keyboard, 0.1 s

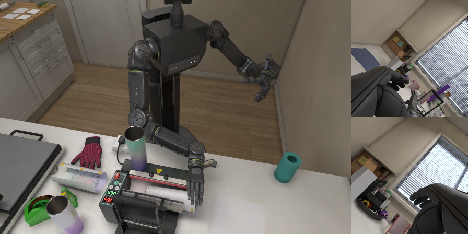R 82 820 407, -6 60 -80, -5 -80 -60, 81, tips 14 -11 103, 18 90 104, 3 89 106, -11 90 102, -23 85 87. L 311 599 786, -93 1 -36, -36 -9 93, 81, tips 13 10 103, 18 -89 104, 3 -89 105, -11 -90 102, -24 -88 86. Camera 994, 0 70 72, 100 0 0

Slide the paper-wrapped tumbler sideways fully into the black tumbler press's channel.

R> a10 w2 x1
